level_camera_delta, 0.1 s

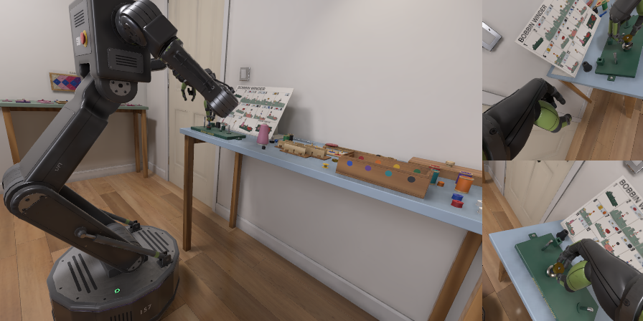R -152 130 1159, 0 100 2, 27 -2 96, 16, tips 12 32 123, 24 65 126, 6 61 124, -10 43 56, -22 41 51. L -317 50 1405, 0 100 1, -99 0 -12, 13, tips 15 -27 124, 15 -67 125, 6 -44 74, -10 -41 66, -21 -40 60. Base. Camera 1005, 3 28 96, 100 -9 0

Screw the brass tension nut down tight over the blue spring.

R498500500500500500531t502469503i495531501m499482461r500499504l500499502 L500500500500500500499i500500500m500500500r500500500l500500499 B500500500
